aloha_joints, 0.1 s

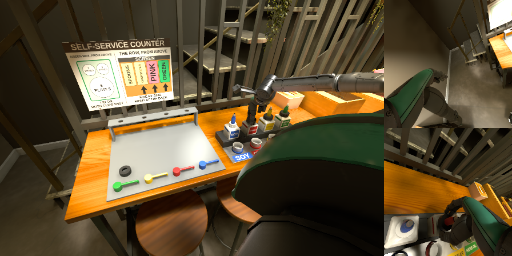R joints 47 108 -70 92 65 -46 65, 322 -704 115, -1 -1 -100, 49 -87 1, 46, tips 14 16 125, 24 76 126, 7 77 126, -10 41 57, -22 41 51. L joints 23 118 24 99 117 -92 19, 324 376 537, 0 0 -100, -100 0 0, 96, tips 15 12 123, 21 -106 124, 4 -106 125, -13 -107 122, -28 -104 102. Torso joints 400. Base. Head -45 36. Camera 65 -61 525, 57 -57 -59, -71 -71 1
[0.394, 2.052, 0.422, 1.735, 2.050, -1.611, 0.337, 1.00, 0.015, 0.012, 0.123, 0.021, -0.106, 0.124, 0.004, -0.106, 0.125, -0.013, -0.107, 0.122, -0.028, -0.104, 0.102, 0.816, 1.886, -1.218, 1.612, 1.142, -0.809, 1.143, 0.48, 0.014, 0.016, 0.125, 0.024, 0.076, 0.126, 0.007, 0.077, 0.126, -0.010, 0.041, 0.057, -0.022, 0.041, 0.051, 0.400, 0.000, 0.000, 0.000, -0.785, 0.627]

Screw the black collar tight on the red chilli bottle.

[0.392, 2.053, 0.422, 1.735, 2.050, -1.610, 0.338, 1.00, 0.015, 0.012, 0.123, 0.021, -0.106, 0.124, 0.004, -0.106, 0.125, -0.013, -0.107, 0.122, -0.028, -0.104, 0.102, 0.831, 1.924, -1.277, 1.558, 1.443, -0.584, 0.614, 0.50, 0.014, 0.015, 0.125, 0.024, 0.078, 0.126, 0.007, 0.078, 0.126, -0.011, 0.041, 0.061, -0.021, 0.040, 0.055, 0.400, 0.000, 0.000, 0.000, -0.785, 0.627]
